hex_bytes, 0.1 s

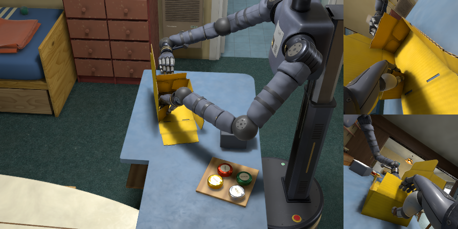R -21 1145 1702, 9 65 -75, -5 -75 -66, 57, tips 15 10 124, 21 82 125, 4 83 125, -12 84 122, -28 87 110. L -43 1212 1483, -33 94 -1, 21 7 -97, 0, tips 20 -59 121, 19 -74 125, 3 -57 129, -11 -50 119, -23 -85 109. Base. Camera 1236, -1 63 77, 100 2 0

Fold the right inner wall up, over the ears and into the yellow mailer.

8028118548997F680776780182B8007FA7D27FF8007E48068007E3801800800800800800800800800800FFF800800800800800800800800800800800800800800800800800800
